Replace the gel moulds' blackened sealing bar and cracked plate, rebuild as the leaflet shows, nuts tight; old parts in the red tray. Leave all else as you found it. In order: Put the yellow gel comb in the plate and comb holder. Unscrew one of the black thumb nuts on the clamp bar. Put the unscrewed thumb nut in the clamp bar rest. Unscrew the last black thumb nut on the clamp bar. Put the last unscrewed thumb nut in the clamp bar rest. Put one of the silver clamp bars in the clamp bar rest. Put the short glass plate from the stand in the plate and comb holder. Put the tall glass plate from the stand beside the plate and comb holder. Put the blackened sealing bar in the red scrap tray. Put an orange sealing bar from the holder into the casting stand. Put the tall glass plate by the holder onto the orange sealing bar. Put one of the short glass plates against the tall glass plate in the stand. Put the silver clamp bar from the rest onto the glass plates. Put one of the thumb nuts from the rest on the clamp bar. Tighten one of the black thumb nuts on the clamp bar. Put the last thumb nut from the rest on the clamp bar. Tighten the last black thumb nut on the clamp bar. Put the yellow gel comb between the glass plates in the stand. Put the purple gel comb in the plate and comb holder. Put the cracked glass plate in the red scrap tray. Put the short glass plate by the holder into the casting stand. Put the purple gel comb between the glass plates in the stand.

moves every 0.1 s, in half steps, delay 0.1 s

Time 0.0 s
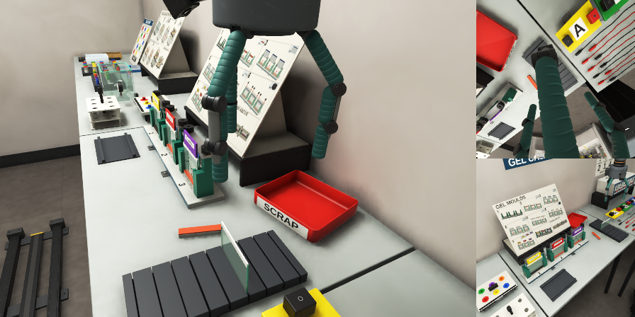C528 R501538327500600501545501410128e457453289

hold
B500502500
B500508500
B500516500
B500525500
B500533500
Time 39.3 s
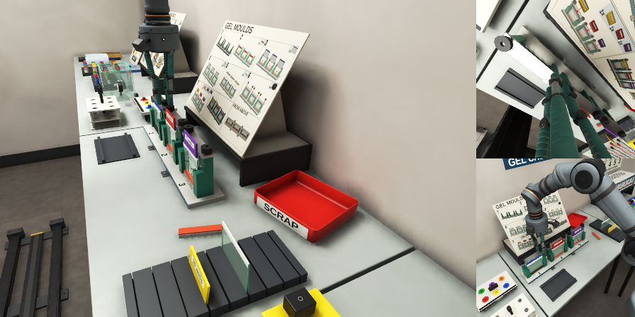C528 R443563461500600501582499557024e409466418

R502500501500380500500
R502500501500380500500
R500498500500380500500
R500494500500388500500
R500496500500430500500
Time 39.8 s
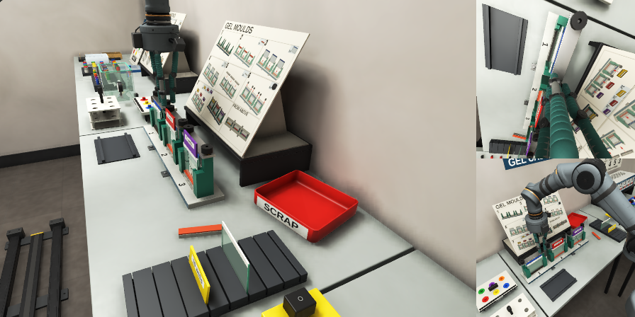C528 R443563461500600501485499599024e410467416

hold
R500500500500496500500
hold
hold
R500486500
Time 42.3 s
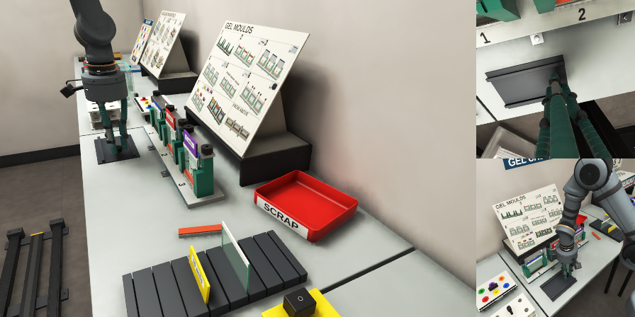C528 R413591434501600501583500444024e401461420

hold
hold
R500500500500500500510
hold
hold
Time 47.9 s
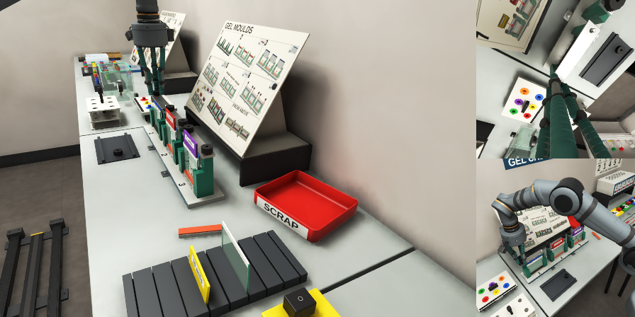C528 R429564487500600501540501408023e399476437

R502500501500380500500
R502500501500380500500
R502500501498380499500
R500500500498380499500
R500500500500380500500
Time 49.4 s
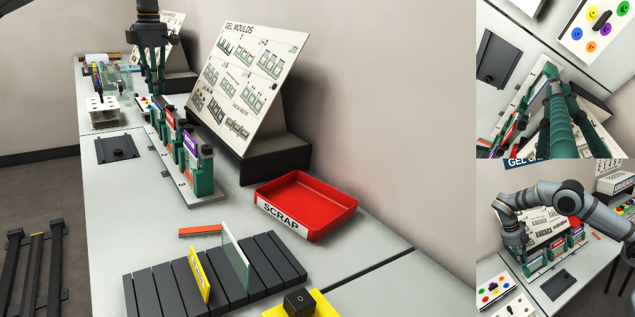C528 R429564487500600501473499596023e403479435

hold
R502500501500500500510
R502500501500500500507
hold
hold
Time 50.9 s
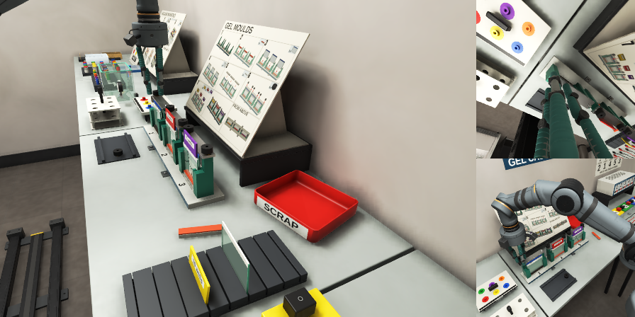C528 R429564487500600501599500510030e401477437

R500500500500614500500
R500500500500614500500
R500500500501616498500
R500500500501616498500
R500500500500614500500
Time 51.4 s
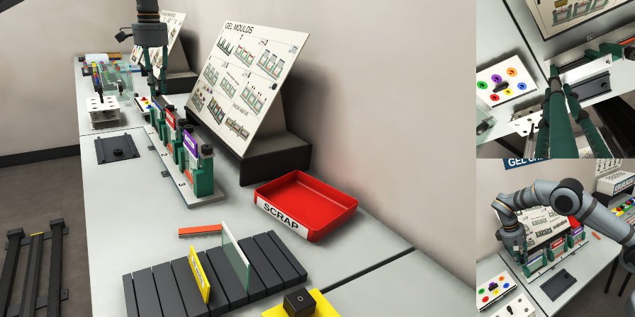C528 R429564487500600501556500417030e400477438

R500500500502614501500
R500500500500616500500
R500498500500616500500
R500500500501614498500
R500500500501614498500
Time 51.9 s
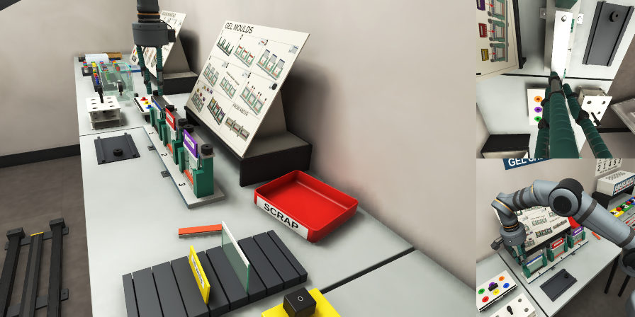C528 R429564487500600501454501411030e398476439

R500500500500616500500
R500500500500616500500
R500500500500590500484
R497500501500542500500
R500500500500510500500
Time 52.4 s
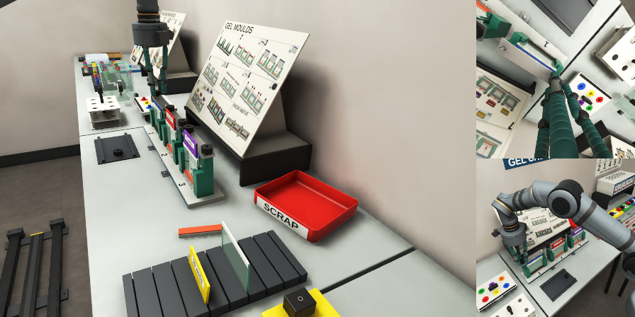C528 R429564487500600501403500475025e396477440

hold
hold
hold
hold
hold
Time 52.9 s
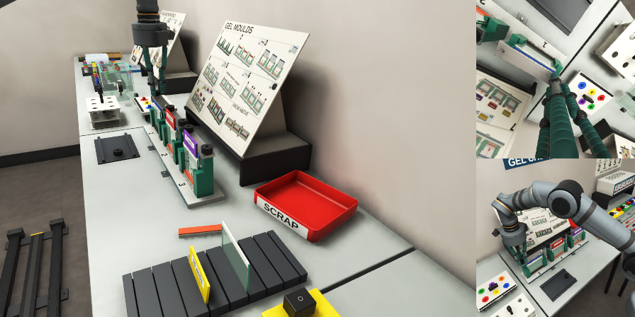C528 R429564487500600501403500475023e396477440

R500500500500474500500
R500500500500426500500
R500500500500392500500
R500500500500382500500
R500500500500382500500
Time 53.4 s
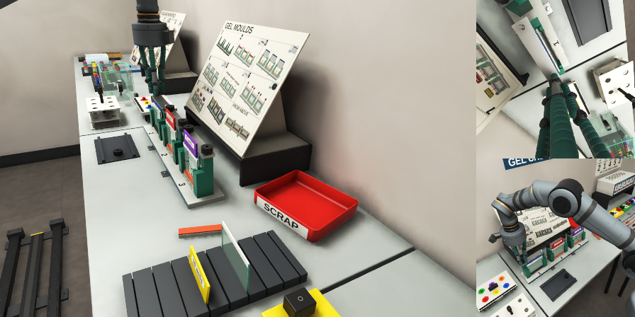C528 R429564487500600501441501419023e398476439

R500500500500382500500
R500500500500380500500
R500500500500380500500
R500500500500380500500
R500500500500380500500
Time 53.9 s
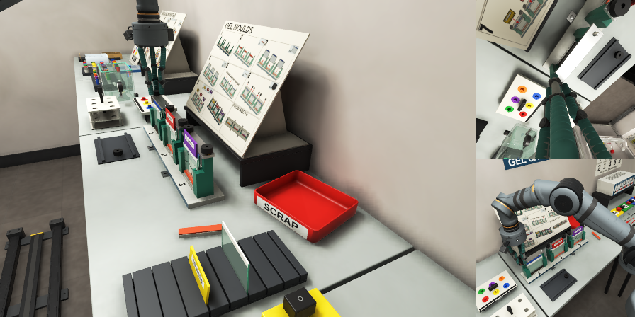C528 R429564487500600501547501412023e400477437

R500500500500380500500
R500500500500380500500
R500500500500382500500
R500500500500382500500
R500500500500380500500
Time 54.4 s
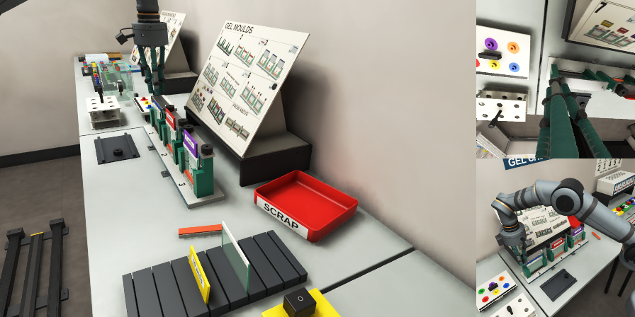C528 R429563487500600501600500503023e401477436

R500500500500380500500
R500500500500380500500
R500500500500380500500
R500500500500380500500
R500500500500382500500
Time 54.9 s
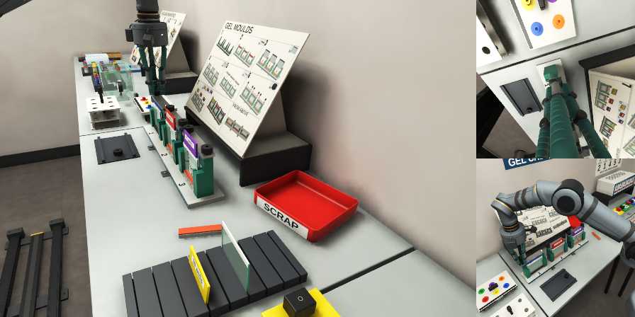C528 R429563487500600501541499591023e402478436

R502500501500382500500
R502500501500380500500
R502500501500406500500
R502500501500454500500
hold
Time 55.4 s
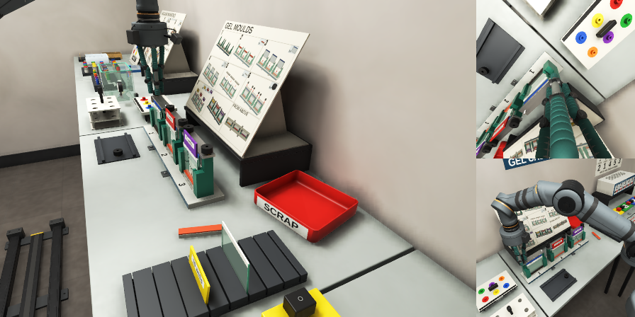C528 R429563487500600501457499590023e403479435

hold
R502500501500500500510
R502500501500500500507
hold
R498500499500502500500
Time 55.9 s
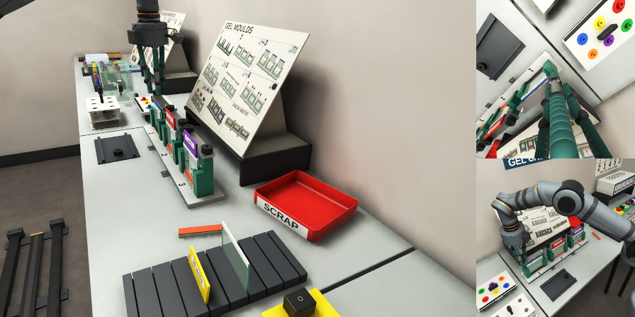C528 R429563487500600501456499590030e403479435

R498500499500510500500
R498500499500550500500
R500500500500594500500
R500500500500616500500
R500500500500620500500
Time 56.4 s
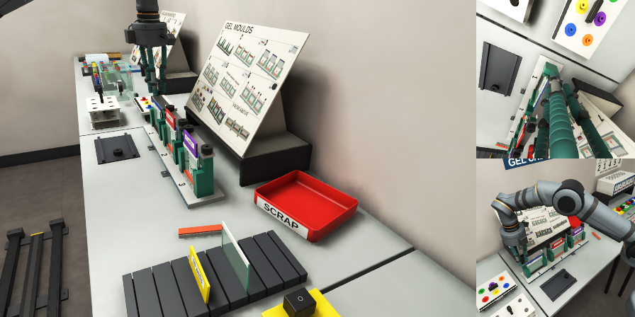C528 R429563487500600501514499599030e402479435

R500500500500618500500
R500500500500618500500
R500500500500620500500
R500500500500620500500
R500500500500620500500
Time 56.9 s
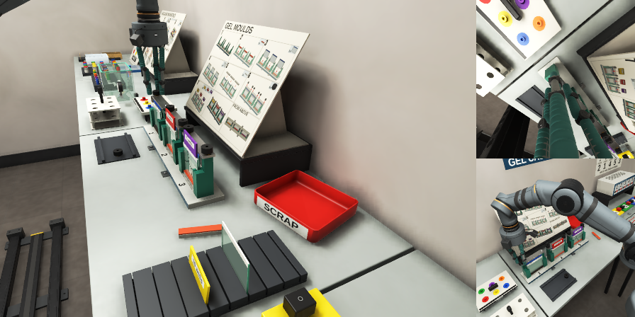C528 R429563487500600501598500521030e401478436

R500500500500620500500
R500500500501620498500
R500500500501620498500
R500500500500618500500
R500500500502618501500
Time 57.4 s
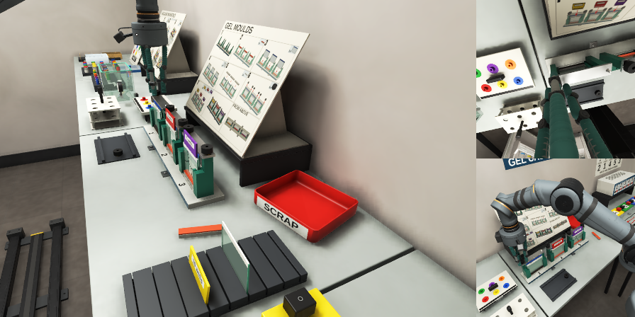C528 R429563487500600500562500421030e400477437

R500500500502620501500
R500500500500620500500
R500500500500620500500
R500500500500620500500
R500500500500620500500
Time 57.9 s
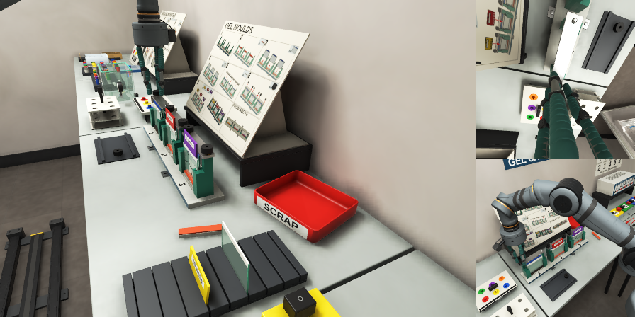C528 R429563487499600501466501406030e399476438

R500500500501618498500
R500500500499618497500
R499498502500612500484
R500500500500570500500
R500500500500526500500
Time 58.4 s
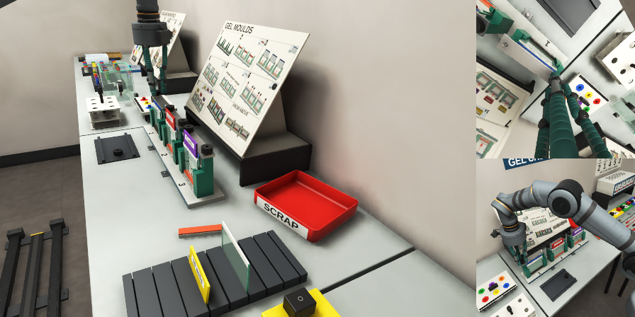C528 R429563487500600501403500475025e397476439

R500500500
hold
hold
R500500500500490500500
R500500500500450500500
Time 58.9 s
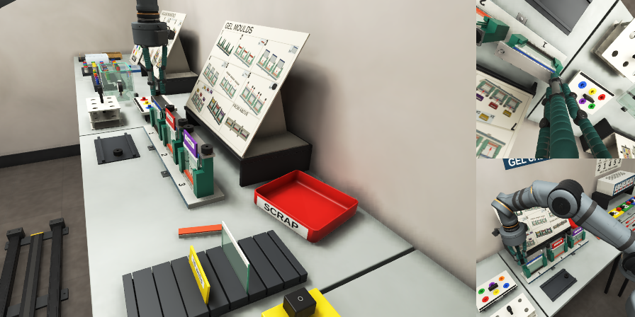C528 R429563487500600501404500473024e397476439

R500500500500406500500
R500500500500384500500
R500500500500382500500
R500500500500382500500
R500500500500380500500
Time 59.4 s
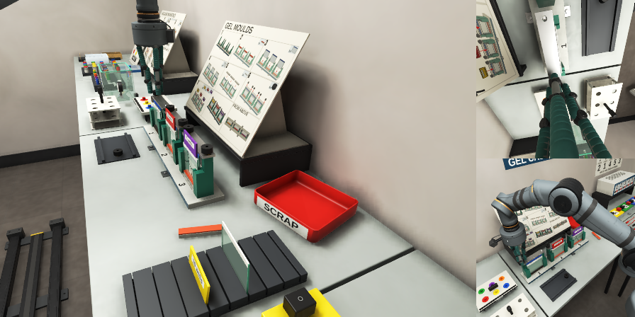C528 R429563487500600501481501402024e399476438

R500500500500380500500
R500500500500380500500
R500500500500380500500
R500500500500380500500
R500500500498380499500
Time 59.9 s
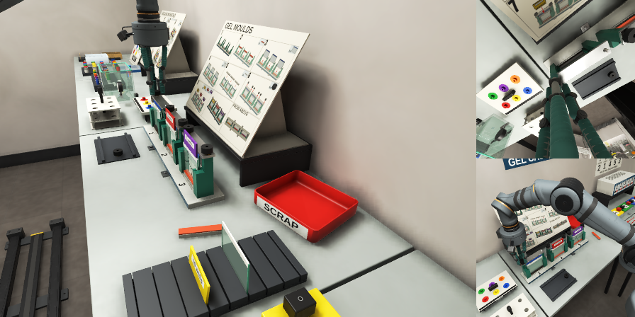C528 R429563487500600501580501440023e400477437

R500500500500382500500
R500500500500382500500
R502500501500380500500
R502500501500380500500
R502500501500380500500
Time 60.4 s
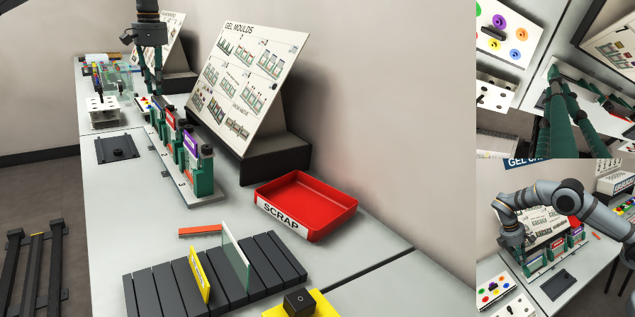C528 R429563487500600501593500535023e402478436

R502500501500382500500
R502500501500382500500
R502500501500380500500
R502500501500380500500
R502500501501380498500
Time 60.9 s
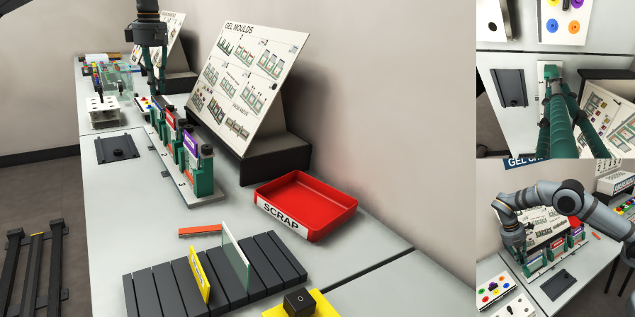C528 R429563487500600501510499600023e403479435

R502500501501388498500
R502500501500430500500
R502500501500474500500
hold
hold
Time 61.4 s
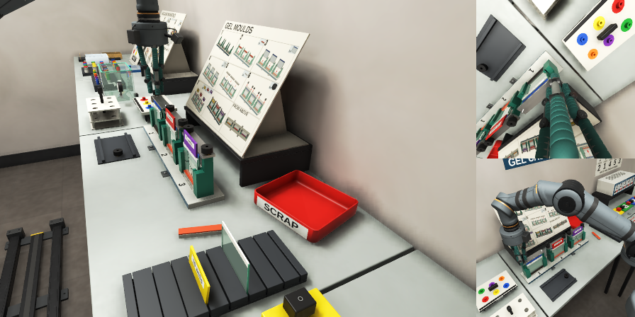C528 R429563487500600501457499590024e403479435

R500500500501502498510
R500500500501502498506
R502500501500500500500
hold
R500500500500508500500
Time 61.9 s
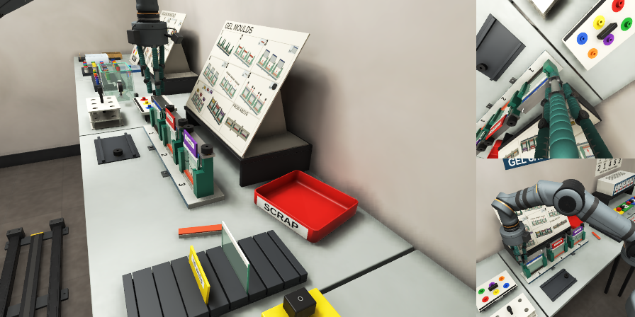C528 R429563487500600501457499590030e403479435

R498500499500550500500
R498500499500594500500
R499500502500616500500
R500500500500620500500
R500500500500620500500
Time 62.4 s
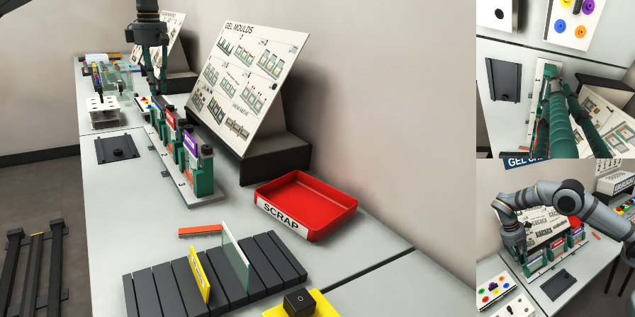C528 R429563487500600501546499589030e402478436

R500500500500620500500
R500500500500618500500
R500500500500618500500
R500500500502620501500
R500500500502620501500
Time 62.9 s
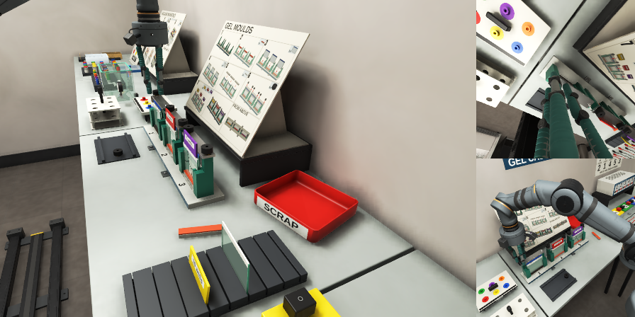C528 R429563487500600501600500509030e401477436

R501500498500620500500
R498500499500620500500
R497500501500620500500
R500500500500618500500
R502500501500618500500
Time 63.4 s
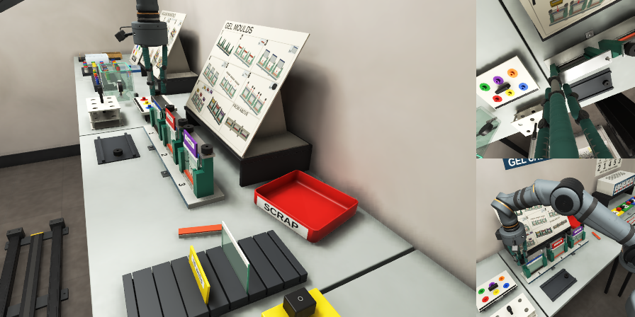C528 R429563487500600501552501415030e400477437

R500500500501620498500
R500500500501620498500
R500500500500620500500
R500500500500620500500
R500500500500618500500
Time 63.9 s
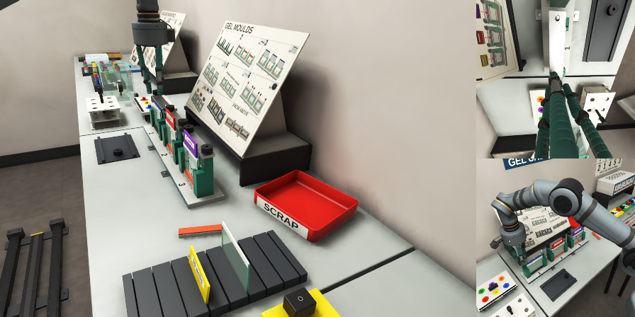C528 R429563487500600501446500416030e398476439

R500500500500618500500
R500500500500612500485
R500500500501570498500
R499500502501526498500
hold
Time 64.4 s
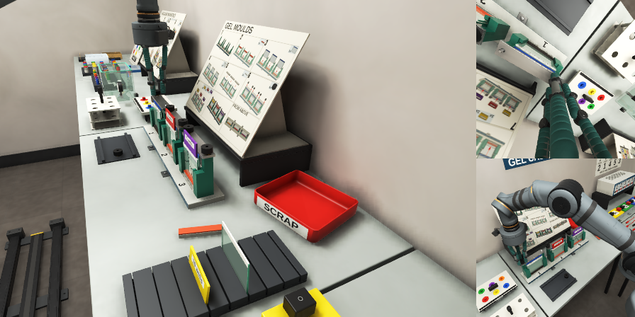C528 R429563487500600501403500477025e397476439

hold
hold
R500498500500490500500
R500498500500450500500
R500498500500406500500
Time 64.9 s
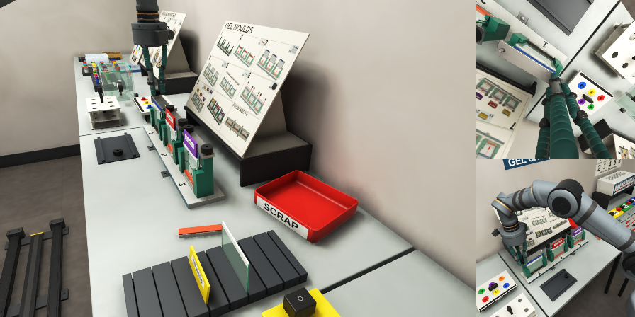C528 R429563487500600501408501462024e397476439

R500498500500384500500
R500498500500380500500
R500498500498382499500
R500498500498382499500
R500498500500380500500
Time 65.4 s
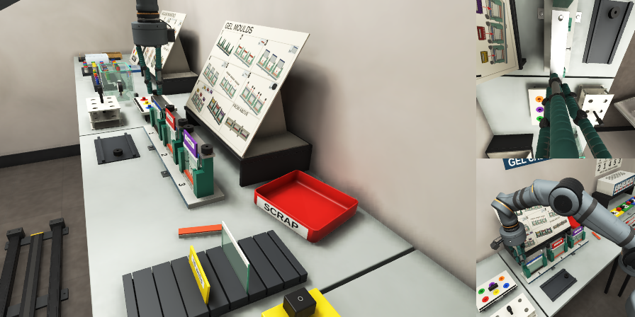C528 R429563487500600501492501400023e399476438

R500498500500380500500
R500498500500380500500
R500498500500380500500
R500498500500380500500
R500498500500382500500
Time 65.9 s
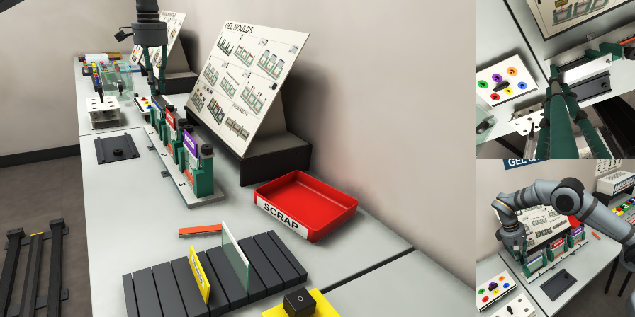C528 R429563487500600501586501449023e401477436

R500498500498382499500
R502498501498380499500
R502498501500380500500
R502498501500380500500
R502498501500380500500
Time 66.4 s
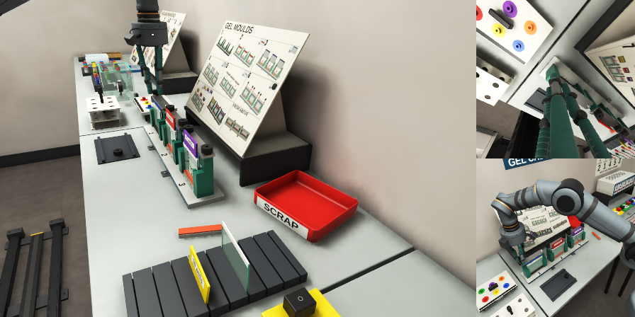C528 R429563487500600501584500555024e402478436

R500498500500380500500
R502498501501382498500
R500498500500382500500
R500498500500380500500
R500498500498388499500
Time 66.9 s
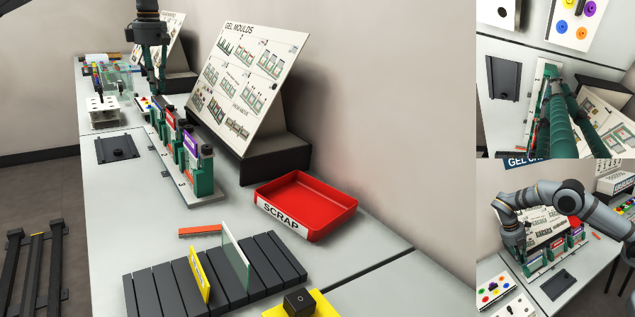C528 R429563487500600501488499599024e403479435

R501498498500430500500
R500500500500474500500
hold
R500500500
R500498500
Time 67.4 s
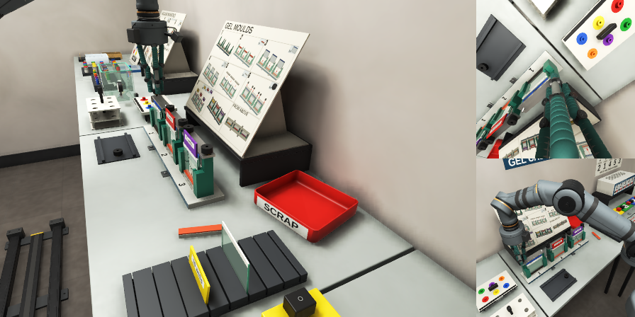C528 R429562487500600501458499591024e403479435

R500486500
R498474499500504500500
R492466493500514500500
R484468484500528500500
R475484475500550500500
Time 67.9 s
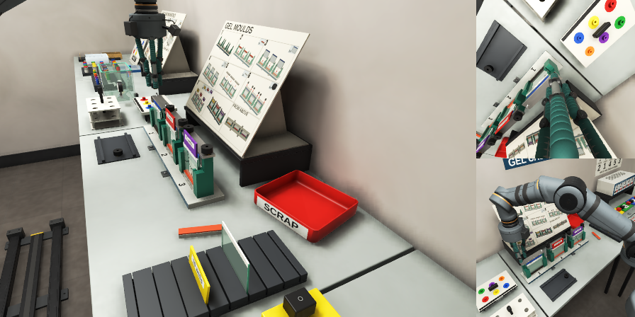C528 R427556486500600501468499595024e401475433

R466506468500568500500
R459522465499582502500
R459532465499594502500
R463536466500600500500
R465536467500600500500
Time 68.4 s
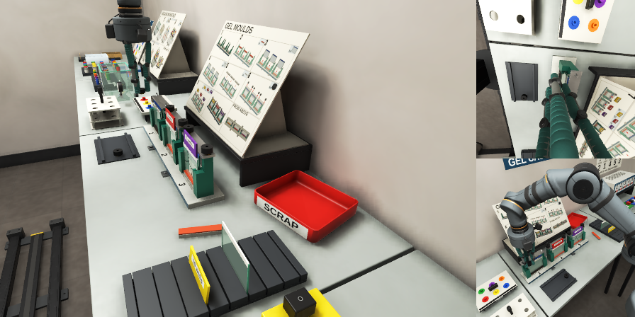C528 R418562477501600501544499590024e396466426

R464536469499600502500
R466538470499600502500
R466538470500600500500
R464538469500600500500
R463540466500600500500
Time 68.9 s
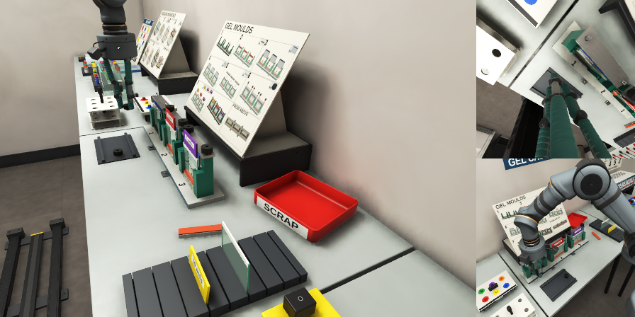C528 R408572468500600501598499518024e392463424

R463544466500598500500
R464552469500590500500
R468556470501578503500
R477552480501550503500
R489546490500524500500
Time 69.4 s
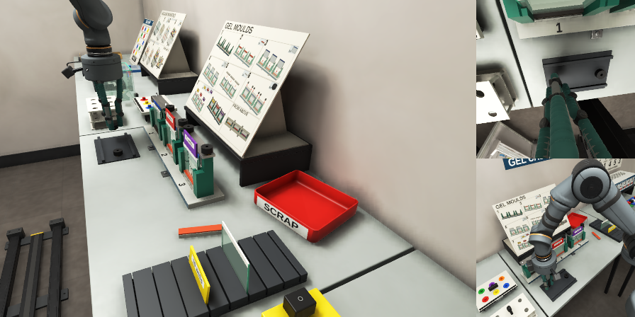C528 R400587460500600501584501446024e390464427

R497536497
R500524500500502500500
R500512500
hold
hold
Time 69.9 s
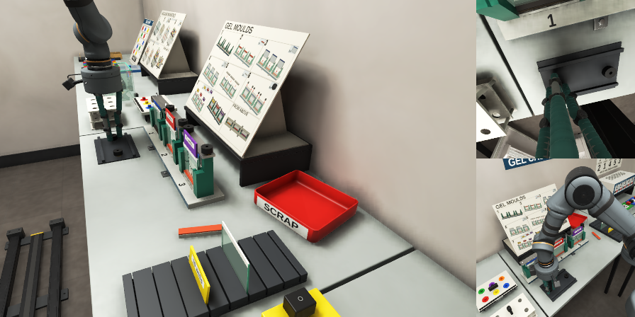C528 R399592460500600501583500444024e391468430

R500500500500500500510
hold
hold
hold
hold
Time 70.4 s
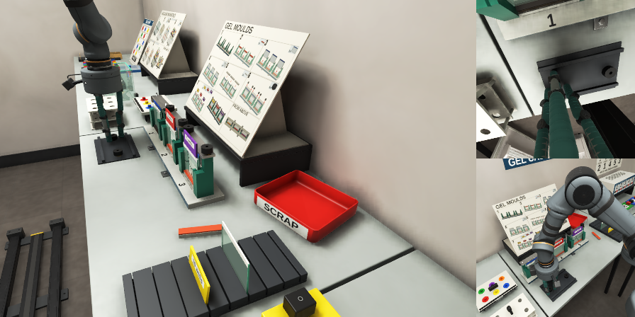C528 R399592460500600501583500444034e391468430

hold
R500494500
R500482500
R502462501
R506440500
R516422503
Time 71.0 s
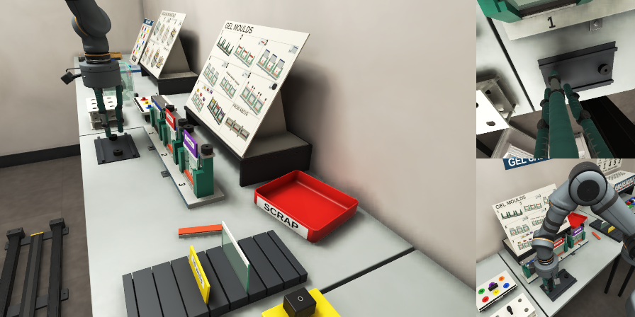C528 R400584460500600501583501444034e389463426

R531412508
R546410513498500499523
R558414517
R566424522
R575434527
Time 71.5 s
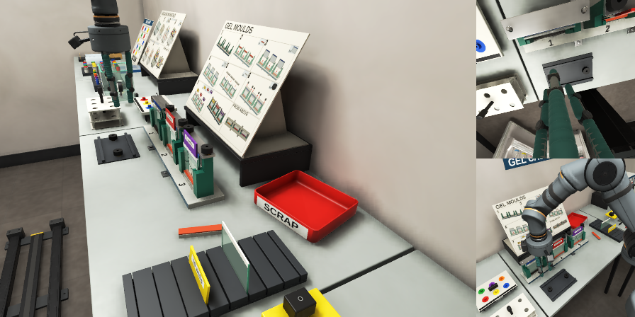C528 R412561464500600501583500445048e392457417

R582450532500500500500
R583470534
R577498530
R559528524
R537550515
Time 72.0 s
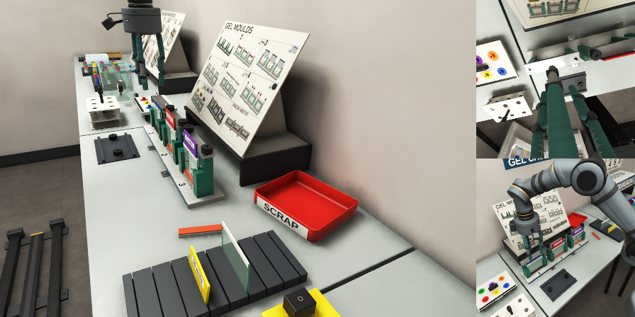C528 R432556472499600501583501445057e402466423

R518558508
R508552503
R502536501
R500520500
hold
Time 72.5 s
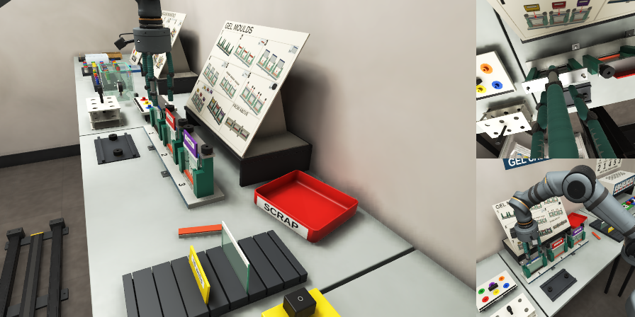C528 R434567473500600501583500445057e405471426

hold
hold
R500500500500500500478
hold
hold
hold
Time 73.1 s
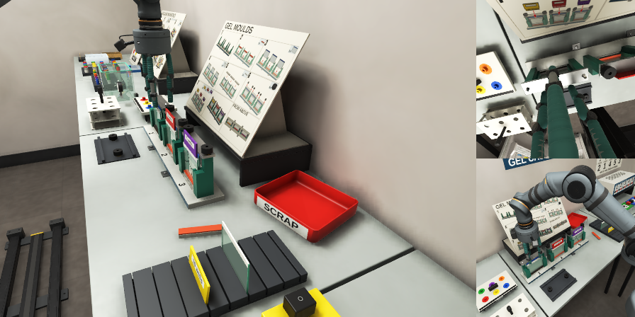C528 R434567473500600501583500445050e405471426

hold
hold
hold
hold
R500492500500500500490
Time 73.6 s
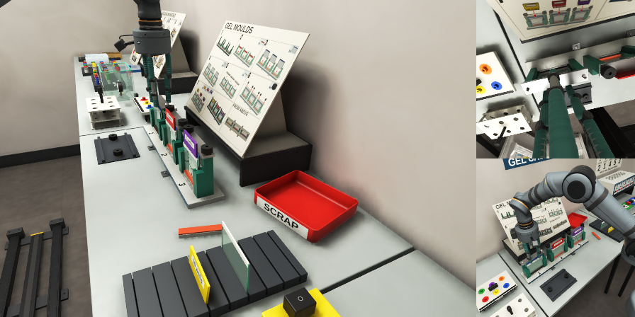C528 R434567473500600501583500445042e405471426

R500480500
R498462499500502500500
R495446496500506500500
R485448489500518500500
R470464475499536502500
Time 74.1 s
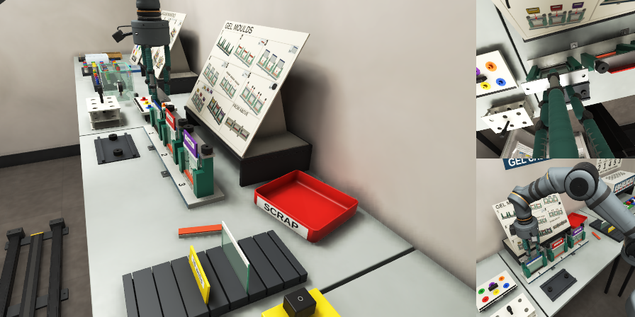C528 R433558473500600501581501442042e402466423

R455494464499558502500
R442524453497580501500
R435546449497594501500
R437556449500600500500
R441564451500600500500
